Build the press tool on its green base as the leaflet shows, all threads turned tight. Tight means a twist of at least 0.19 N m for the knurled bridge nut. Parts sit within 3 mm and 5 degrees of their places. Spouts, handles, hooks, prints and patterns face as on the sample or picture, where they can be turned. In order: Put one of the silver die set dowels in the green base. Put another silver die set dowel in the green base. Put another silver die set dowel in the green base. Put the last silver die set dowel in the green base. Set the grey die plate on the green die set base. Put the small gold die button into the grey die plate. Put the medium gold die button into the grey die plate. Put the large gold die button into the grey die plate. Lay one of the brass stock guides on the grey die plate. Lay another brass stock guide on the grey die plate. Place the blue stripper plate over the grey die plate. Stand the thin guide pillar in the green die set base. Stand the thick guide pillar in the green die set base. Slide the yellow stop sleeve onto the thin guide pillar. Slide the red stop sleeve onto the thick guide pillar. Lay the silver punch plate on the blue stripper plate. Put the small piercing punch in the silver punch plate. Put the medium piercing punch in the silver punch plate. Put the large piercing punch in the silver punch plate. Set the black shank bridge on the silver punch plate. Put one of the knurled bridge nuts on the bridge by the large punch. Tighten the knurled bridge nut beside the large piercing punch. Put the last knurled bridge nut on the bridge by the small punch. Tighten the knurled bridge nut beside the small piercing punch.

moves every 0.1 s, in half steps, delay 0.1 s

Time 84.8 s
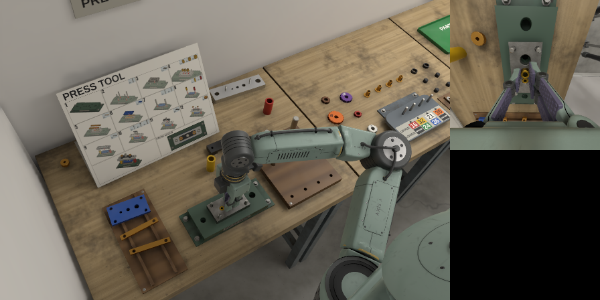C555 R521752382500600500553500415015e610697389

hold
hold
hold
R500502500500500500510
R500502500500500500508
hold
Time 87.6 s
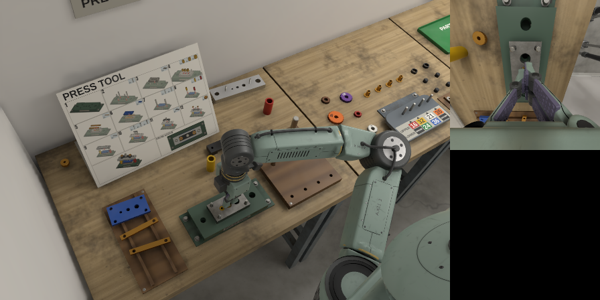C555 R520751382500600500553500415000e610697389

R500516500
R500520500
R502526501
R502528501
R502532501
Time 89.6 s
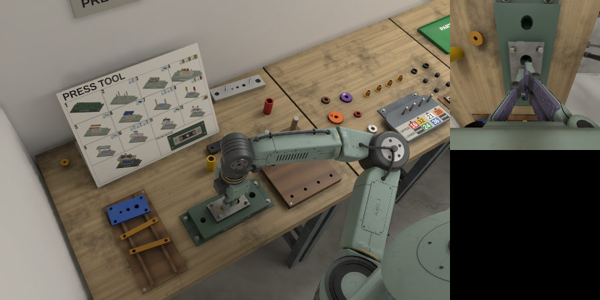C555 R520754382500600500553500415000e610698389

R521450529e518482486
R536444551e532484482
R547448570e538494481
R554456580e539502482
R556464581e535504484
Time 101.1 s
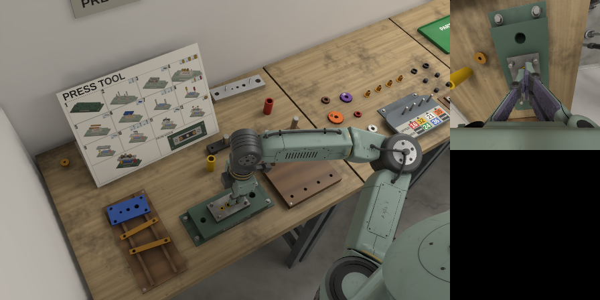C555 R525753385499600501537501407000e616696386

R502534501
R502538501
R498504503
R499504502
hold
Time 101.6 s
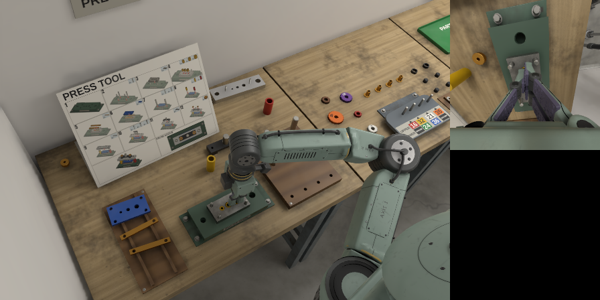C555 R525754385500600500537500407000e615697387

hold
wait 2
R503502500
R503498500
R500490497
R485472491
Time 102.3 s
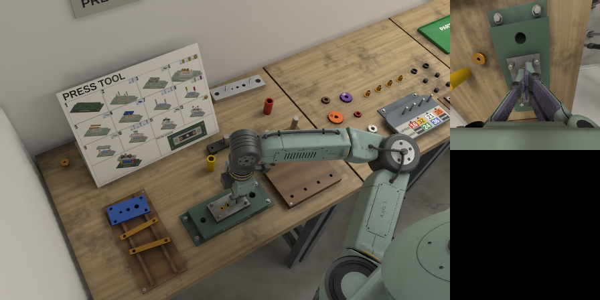C555 R525754385500600500537500407000e615697387

R466458481
R439464465e432494523
R417480453e405502530
R403494445e393494523
R405500446500498500500e393490513
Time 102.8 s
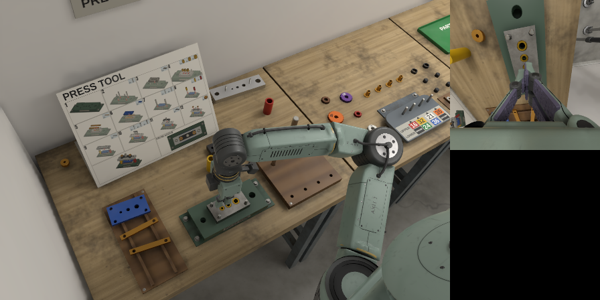C555 R513746378500600500537500407000e602695391

R403504445e388514517
R403508445e385520512
R403514445e390510498
R406514445e396500488
R409518447e401502481
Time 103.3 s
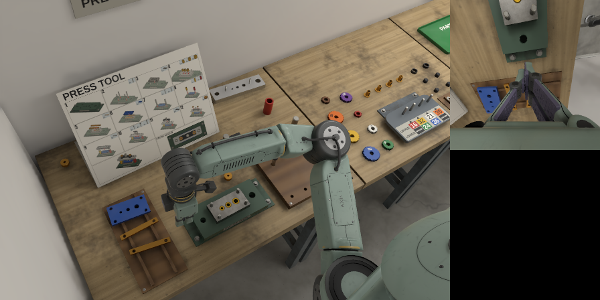C555 R487748364501600500538500407000e572696393

R413526453e409506480
R437532467
R463530479
R483520492
R496508499
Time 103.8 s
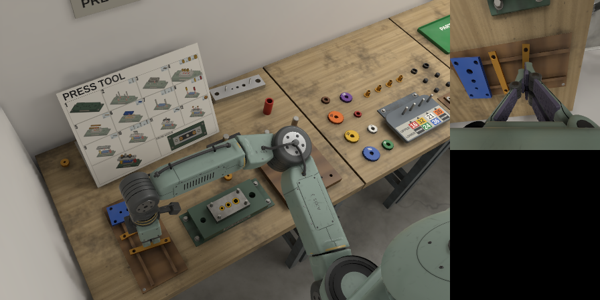C555 R468754353501600500538500407000e551698389

hold
hold
R500500500500498500526
hold
hold
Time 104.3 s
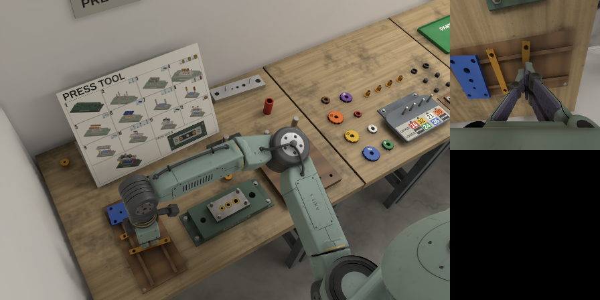C555 R468755353500600500538500408000e550699389

hold
hold
hold
hold
hold
R503512500500502500500
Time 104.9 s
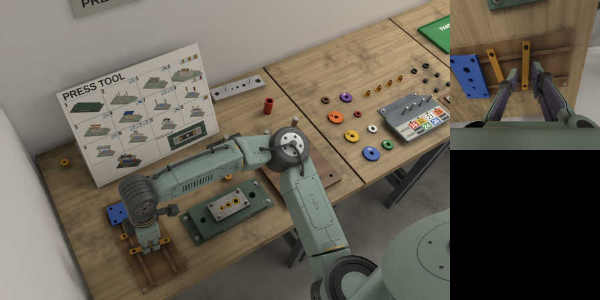C555 R468755353500600500538500408026e550699389

R503524500
R502526501
R500522500
hold
R500504500
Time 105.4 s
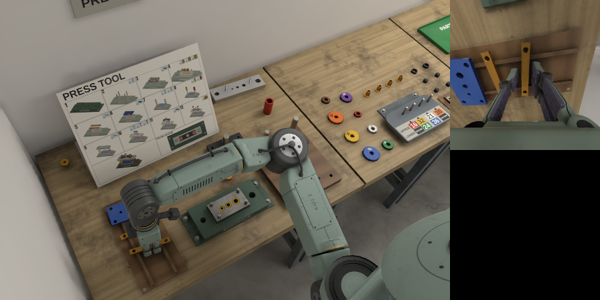C555 R468760353500600500538500407026e550701390

hold
hold
R500500500500500500474
hold
hold
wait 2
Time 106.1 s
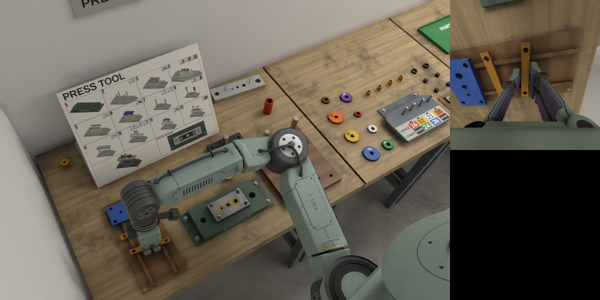C555 R468760353500600500538500407014e550701390

hold
hold
hold
hold
hold
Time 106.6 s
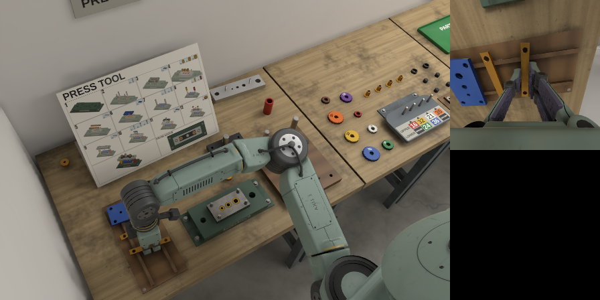C555 R468760353500600500538500407013e550701390

R500496500
R503488502e507488498
R517472511e522482502
R533458523500498500500e541478506
R556454539500494500500e567482514
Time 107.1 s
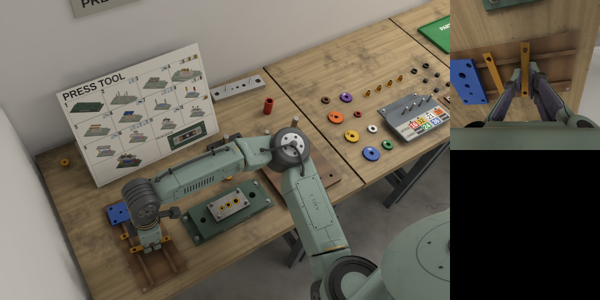C555 R469758353500600500538500407013e552699390

R576460552500492500500e587492519
R586466559498490499500e598496518
R589472561498490499500e599500513
R589476559500490497500e595504508
R587478560501488498500e596508504
